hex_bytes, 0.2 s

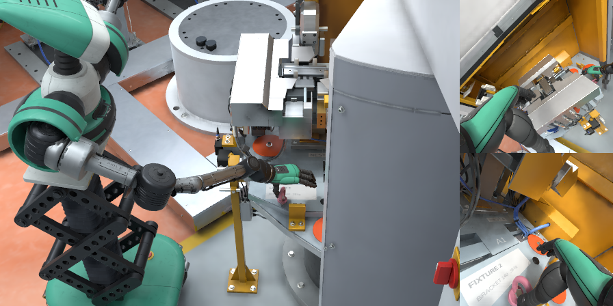R 109 1337 1345, 26 96 11, 92 -28 28, 96, tips 19 -8 123, 21 106 124, 4 106 125, -13 107 122, -28 104 102. L -128 828 1695, 0 100 0, -99 0 13, 96, tips 15 12 123, 21 -106 124, 4 -106 125, -13 -107 122, -28 -104 102. Camera 1402, -5 66 75, 100 7 0

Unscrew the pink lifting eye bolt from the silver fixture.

7CD8238038008008000008008008008008008008008008008008008008008008007FF800800800800800000800800800800800800800800800800800800800800800
